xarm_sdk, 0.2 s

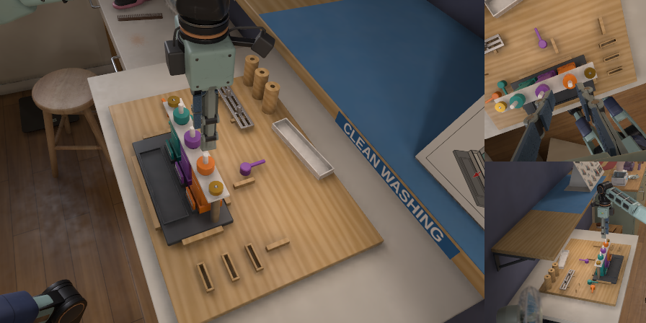R 519 -75 232, -1 0 -100, -43 -90 1, 42. Base. Camera 250 -398 671, 48 41 -78, 72 -69 8
arm.set_servo_cartesian([519.0, -75.1, 232.4, 179.6, 0.2, -25.6])
arm.set_gripper_position(257)
base.move(0.0, 0.0, 0.0)

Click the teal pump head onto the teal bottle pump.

arm.set_servo_cartesian([539.1, -37.6, 237.3, 180.0, 0.3, -17.2])
base.move(0.0, 0.1, 0.0)
